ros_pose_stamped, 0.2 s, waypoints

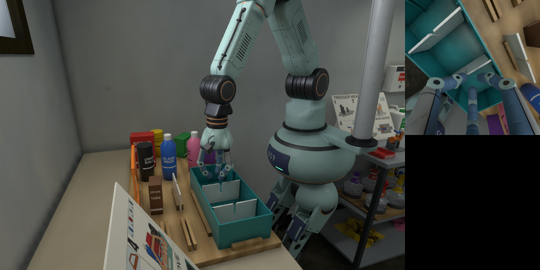R 405 159 118, 1 1 -100, 44 -90 -1, 22, tips 0 -19 147, 16 10 147, -17 10 146. Base. Camera 616 726 455, -27 -90 -33, -96 29 0
pose: {position: {x: 0.4052, y: 0.1585, z: 0.1183}, orientation: {x: -0.974, y: -0.226, z: -0.004, w: 0.006}}
gripper: {position: 0.0224}
thumb: {thumb_x: 0.0000, thumb_y: -0.0195, thumb_z: 0.1466}
index: {index_x: 0.0160, index_y: 0.0096, index_z: 0.1466}
middle: {middle_x: -0.0167, middle_y: 0.0100, middle_z: 0.1462}
base: {forward: 0.0000, left: 0.0000, turn_left: 0.000}

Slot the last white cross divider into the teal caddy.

pose: {position: {x: 0.4181, y: 0.1534, z: 0.1243}, orientation: {x: -0.953, y: -0.302, z: -0.004, w: 0.006}}
gripper: {position: 0.0232}
thumb: {thumb_x: 0.0000, thumb_y: -0.0193, thumb_z: 0.1466}
index: {index_x: 0.0164, index_y: 0.0097, index_z: 0.1467}
middle: {middle_x: -0.0169, middle_y: 0.0099, middle_z: 0.1462}
base: {forward: -0.0001, left: -0.0002, turn_left: 0.000}
